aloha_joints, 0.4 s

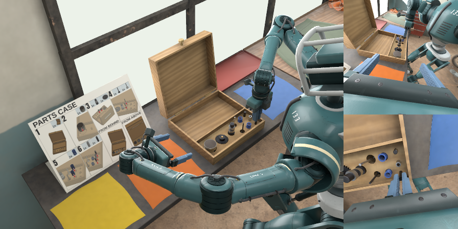R joints 110 41 -103 139 -80 79 -62, 277 -122 865, 0 0 -100, -39 -92 0, 9. L joints 110 50 -125 66 -5 98 -106, 469 245 981, -38 -85 -37, -91 41 0, 110. Torso joints 272. Base. Camera 99 956 1907, 34 -63 -69, -90 -43 -5
[1.925, 0.868, -2.174, 1.148, -0.080, 1.717, -1.847, 1.00, 1.922, 0.721, -1.803, 2.424, -1.391, 1.374, -1.081, 0.08, 0.272, 0.000, 0.000, 0.000]

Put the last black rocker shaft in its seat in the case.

[1.925, 0.869, -2.174, 1.148, -0.080, 1.717, -1.848, 1.00, 1.904, 0.719, -1.818, 2.429, -1.422, 1.364, -1.073, 0.00, 0.272, 0.000, 0.000, 0.000]
